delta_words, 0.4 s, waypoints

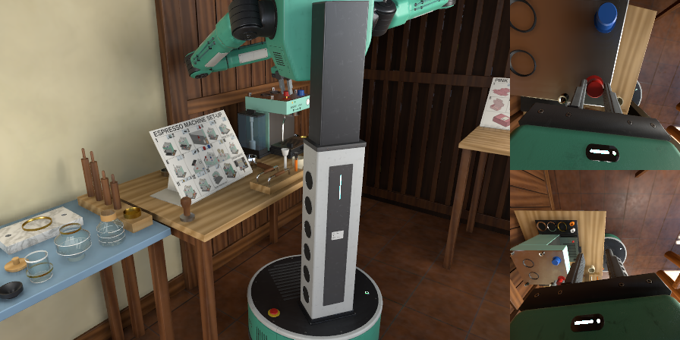R 451 122 1959, 0 100 0, 88 0 -48, 40. L 142 314 1870, 16 97 19, 77 0 -64, 31. Base. Camera 628, -1 35 94, 100 2 0

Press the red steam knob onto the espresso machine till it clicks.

R right 0 L down 10 close 31 B500500500
